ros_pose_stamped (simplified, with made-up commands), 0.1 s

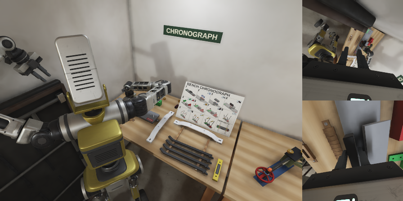R 412 -279 63, 0 0 -100, 52 -85 -1, 33. L 330 181 503, 15 -38 -91, 64 -66 38, 26. Base. Camera -547 -17 886, 72 -34 -61, -43 -90 -1
right_pose: {position: {x: 0.4115, y: -0.2788, z: 0.0628}, orientation: {x: -0.963, y: -0.270, z: 0.000, w: 0.003}}
right_gripper: {position: 0.0333}
left_pose: {position: {x: 0.3297, y: 0.1808, z: 0.5032}, orientation: {x: 0.912, y: 0.353, z: 0.003, w: 0.209}}
left_gripper: {position: 0.0263}
base: {forward: 0.0000, left: 0.0000, turn_left: 0.000}

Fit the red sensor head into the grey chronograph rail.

right_pose: {position: {x: 0.4115, y: -0.2788, z: 0.0698}, orientation: {x: -0.963, y: -0.270, z: 0.001, w: 0.003}}
right_gripper: {position: 0.0383}
left_pose: {position: {x: 0.3300, y: 0.1811, z: 0.5029}, orientation: {x: 0.912, y: 0.353, z: 0.003, w: 0.210}}
